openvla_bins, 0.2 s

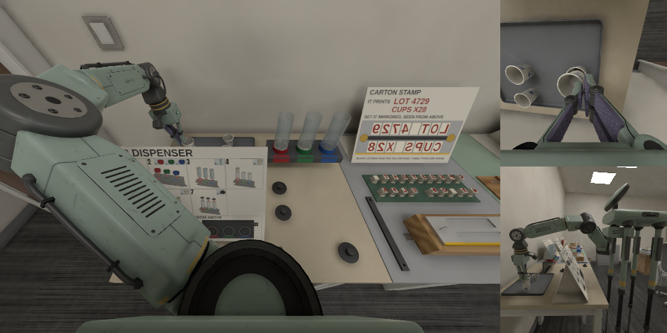R -281 -110 681, 15 64 76, -99 9 11, 2. Base. Head 0 50. Camera 554, 0 -64 -77

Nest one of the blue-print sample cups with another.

128 137 138 128 128 128 0 128 128 128 128 128
